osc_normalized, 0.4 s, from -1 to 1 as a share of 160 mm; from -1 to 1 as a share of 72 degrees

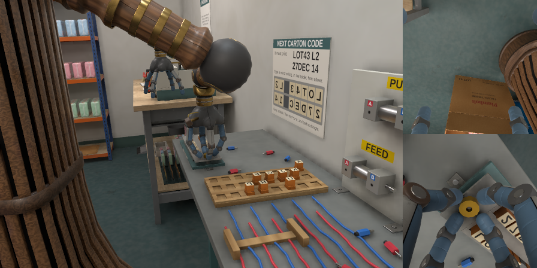R 421 189 874, 0 -1 -100, -23 97 -1, 35, tips 0 -27 179, 27 0 179, 0 27 179, -27 0 179. L 211 744 1022, 0 0 -100, 93 -38 0, 195, tips 0 110 179, 110 0 179, 0 -110 179, -110 0 179. Base. Camera 413 -862 1271, -1 96 -30, 100 -1 -5

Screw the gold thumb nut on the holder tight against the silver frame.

[0.000, 0.000, 0.000, 0.006, 0.002, 0.624, 0.64, 0.000, 0.000, 0.000, 0.000, 0.000, 0.000, 0.000, 0.000, 0.000, 0.000, 0.000, 0.000, 0.000, 0.000, 0.000, 0.000, 0.000, 0.000, -1.00, 0.000, 0.000, 0.000, 0.000, 0.000, 0.000, 0.000, 0.000, 0.000, 0.000, 0.000, 0.000, 0.000, 0.000, 0.000]
